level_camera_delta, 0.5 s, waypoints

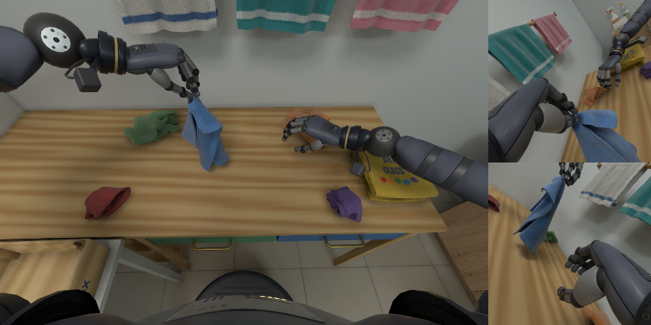R 145 454 398, -50 82 28, -71 -58 41, 36, tips 15 21 124, 21 72 125, 4 72 125, -12 73 122, -28 75 109. L -118 274 392, 38 91 18, -81 42 -40, 0, tips 15 -38 125, 21 -53 126, 3 -52 126, -13 -47 122, -28 -49 110. Base. Head 0 54. Camera 1357, 0 81 58, 100 0 0

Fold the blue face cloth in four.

R507500495497505494499t500500500i500499500m500501500r500500500l500500500 L483498451501498500500t504466484i499519492m501510495r500500500l500500500
